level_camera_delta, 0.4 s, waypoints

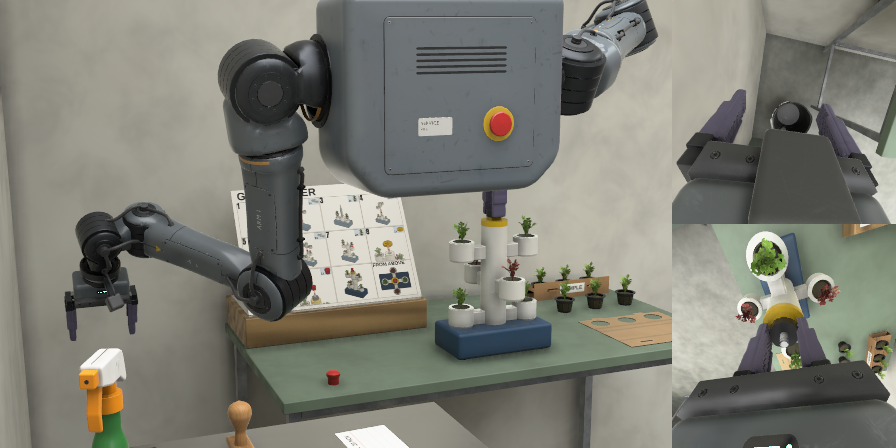R 335 315 1845, 0 100 0, -25 0 97, 34. L -439 473 1546, -14 90 41, 95 0 32, 94. Base. Camera 624, 0 18 98, 100 2 0

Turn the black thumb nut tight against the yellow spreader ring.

R500500500500597500466 L500500500 B500500500
